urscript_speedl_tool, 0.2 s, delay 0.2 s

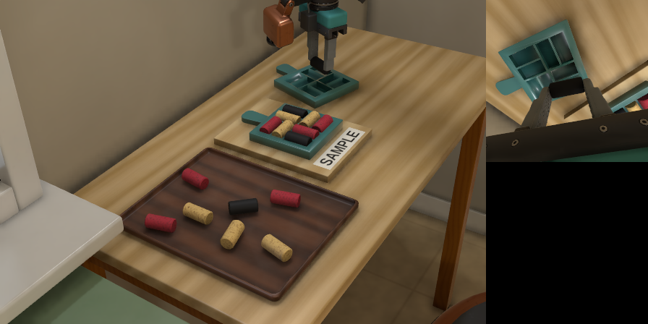R 143 640 1299, -1 100 -1, 48 0 -87, 48. Camera 729, -2 57 82, 100 4 0

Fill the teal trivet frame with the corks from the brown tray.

speedl(in_tool([0.067, -0.071, 0.047, -0.02, 0.00, -0.23]), a=5)
rq_move(154)
